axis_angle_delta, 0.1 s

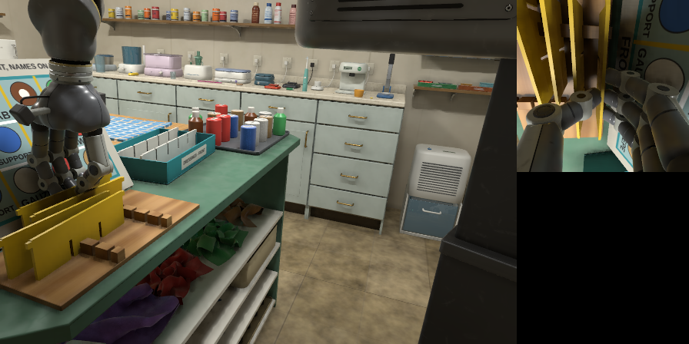R 489 302 870, 8 3 -100, 92 39 9, 0, tips 0 -13 174, 30 8 177, 0 8 177, -30 8 178. Base. Camera -130 513 1109, 64 -69 -33, -72 -69 5

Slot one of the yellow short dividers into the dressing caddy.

position: 0.0 0.0 0.9; rotation: 0.13 -0.75 -0.65 0.1; thumb: 0.0 2.3 -1.3; index: 0.0 -1.3 -0.6; middle: 0.0 -1.3 -0.6; ring: 0.0 -1.4 -0.7
